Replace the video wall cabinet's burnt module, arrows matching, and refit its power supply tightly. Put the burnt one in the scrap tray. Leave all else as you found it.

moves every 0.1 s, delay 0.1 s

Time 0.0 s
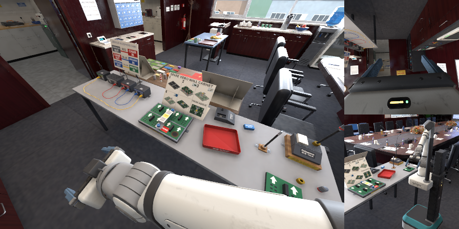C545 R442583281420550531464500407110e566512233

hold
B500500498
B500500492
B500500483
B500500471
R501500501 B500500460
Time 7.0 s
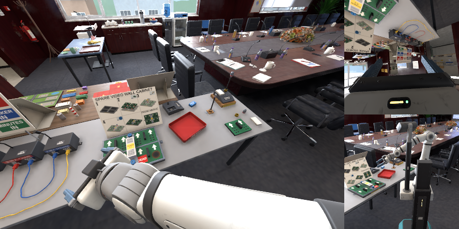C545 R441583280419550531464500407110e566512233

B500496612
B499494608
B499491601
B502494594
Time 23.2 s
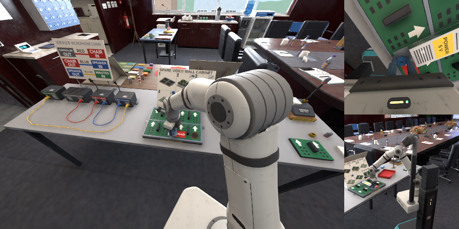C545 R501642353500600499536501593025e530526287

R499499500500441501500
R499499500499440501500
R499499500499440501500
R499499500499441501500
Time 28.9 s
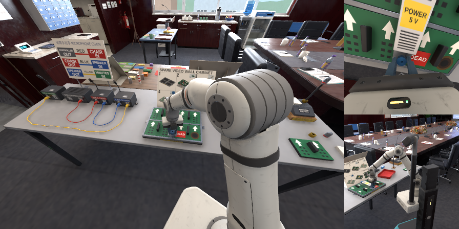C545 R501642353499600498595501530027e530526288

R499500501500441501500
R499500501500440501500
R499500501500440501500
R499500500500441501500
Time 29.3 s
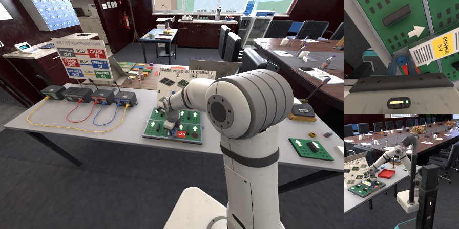C545 R501642354500600498525502597026e530526288

R499500500500441501500
R499500500500441501500
R499500500500441501500
R499500500500440501500
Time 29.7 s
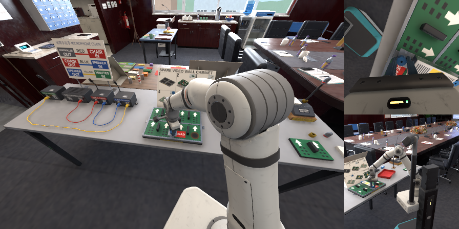C545 R501642354500600499441501581026e530526287

R499500500500440501500
R499500500500441501500
R499500499500445501510
R499500499500465501505
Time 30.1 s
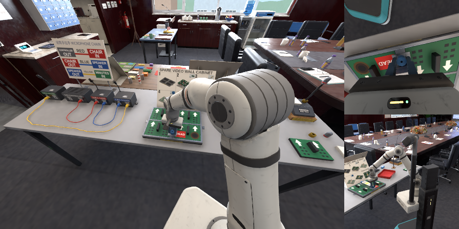C545 R501642354499600499400499505026e530526287

hold
hold
R501499501500500500500
hold
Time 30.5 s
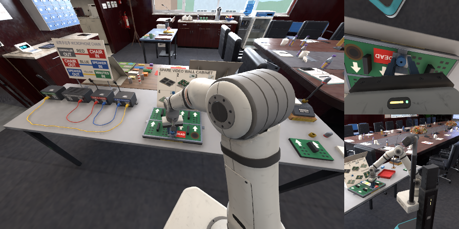C545 R501642353499600499401498485031e531526287

R500500500500504500500
R500500499500525500500
R500500500499547500500
R500500500499557500500
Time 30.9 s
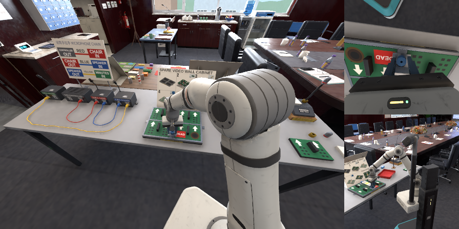C545 R501642354499600499401499510031e531526287

R500500500500559500500
R500500500500560499500
R500500500500560500500
R500500500499559500500
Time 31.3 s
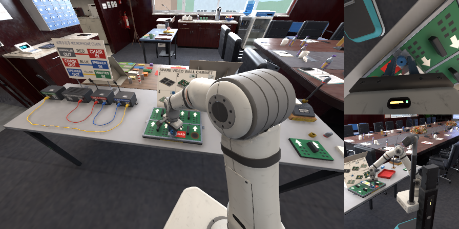C545 R501642354499600499436500577031e530526288

R500499499499559500500
R500500500500559500500
R500500500500559499500
R500499500499559500500
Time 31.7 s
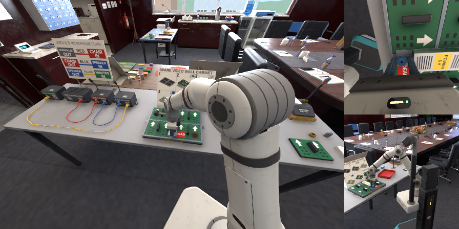C545 R501642354499600499520501598031e531526287

R500500500499560500500
R500500500500560500500
R500500500500559500500
R500500500499559500500
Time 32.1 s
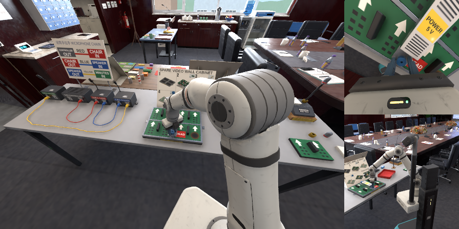C545 R501642354499600499593502536031e531526287

R500500500499559500500
R500500500500559500500
R500499499500559500500
R500499499499560500500
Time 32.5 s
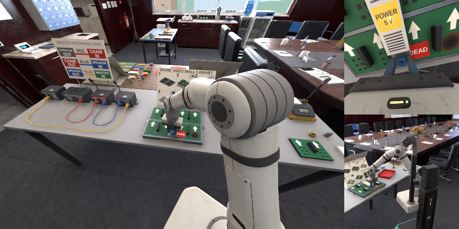C545 R501642354499600499592501460031e531526288

R500500500499560500500
R500500500500559499500
R500500500500559499500
R500500500500559500500
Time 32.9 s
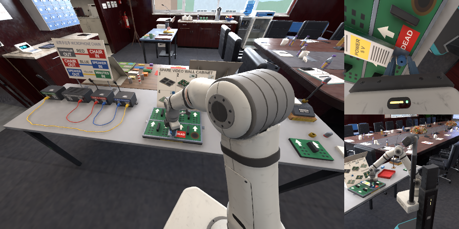C545 R501642354499600498515499401031e530526287

R500500500500559500500
R500500500500559500500
R500500500500555500469
R500500500500535500500
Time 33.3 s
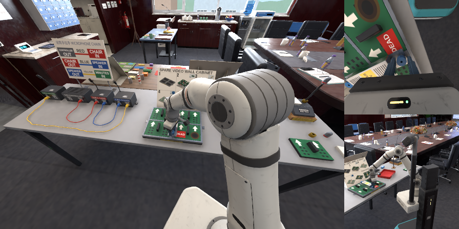C545 R501642354499600499433498426031e531526288

R500499500500513500500
hold
hold
hold
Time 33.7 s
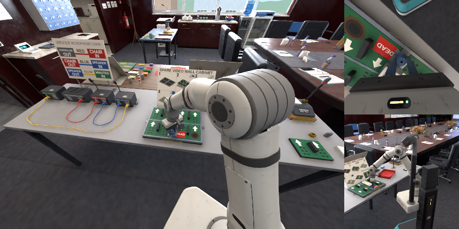C545 R501642354499600499419498441027e531526287

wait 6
R499498500500475500500
R499498500500450500500
R499498500500441500500
R499498500500441500500
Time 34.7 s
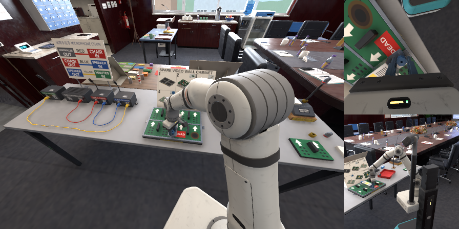C545 R501642354499600498455498411027e530526287

R500498500500441501500
R500498500501440501500
R500498500501440501500
R500498500500441500500
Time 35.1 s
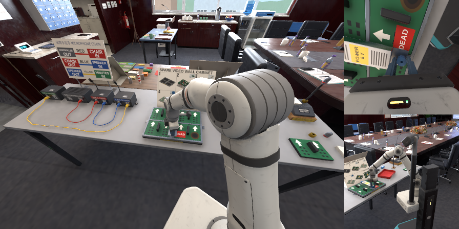C545 R501642353499600498542499409027e531526287

R500498500501441501500
R499498500501441501500
R499498500500441500500
R499498500500440501500
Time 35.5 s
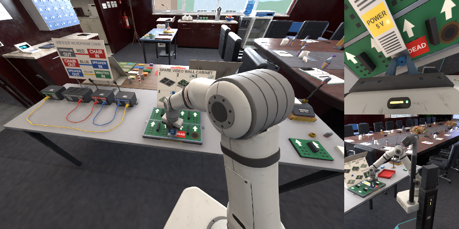C545 R501642353499600498593500464027e530526287

R499498500501440501500
R499498500501441501500
R499498500500441501500
R499498500500441501500
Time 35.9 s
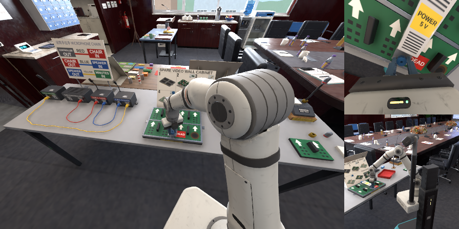C545 R501642353500600498580501560027e530526287

R499498500500441501500
R499498500500440501500
R499498500500440501500
R499498500500441501500
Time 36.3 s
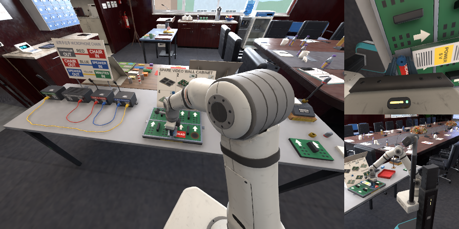C545 R501642353500600499503501600027e530526287

R499498500500441501500
R499498500500441501500
R499498500500441501500
R499498500500441501500
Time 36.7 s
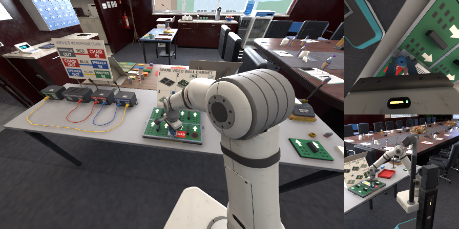C545 R501642354499600499425500566027e530526287

R499498500500440501500
R499498500500444501510
R499498500500466501505
R499498500500488501500
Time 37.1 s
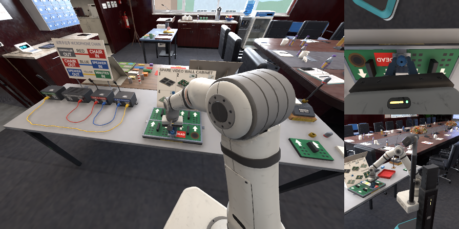C545 R501642354499600499401499489027e530526287

hold
hold
hold
R500500499499505500500
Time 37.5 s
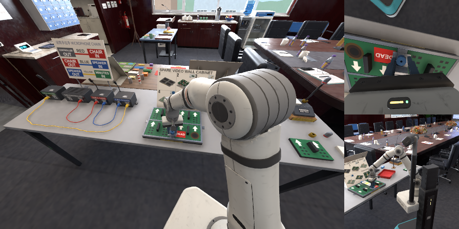C545 R501641354499600499401499484032e531526287

R501501499499524500500
R500501500500546500500
R500500500500556500500
R500500500499558500500
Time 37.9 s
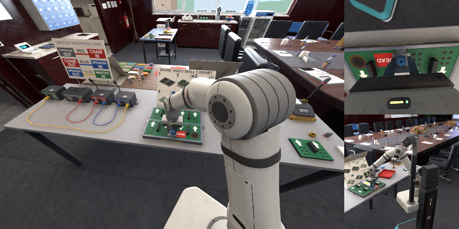C545 R501642354499600499405499530032e531526287

R501500500499558500500
R500500500500558499500
R500499499500558499500
R500499499500558500500
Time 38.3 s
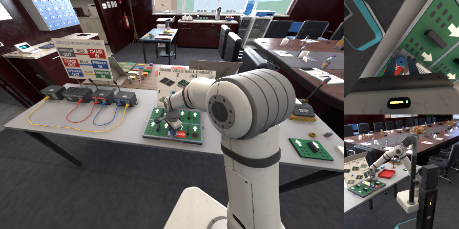C545 R501642354499600499462501593032e530526287

R500500500500558500500
R500500500499557500500
R500500500499557500500
R500500500500558500500
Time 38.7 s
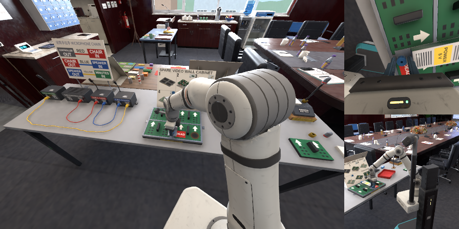C545 R501641354499600498546502589032e531526287

R500500500500558500500
R500499500500558500500
R500499500499558500500
R500500500499558500500
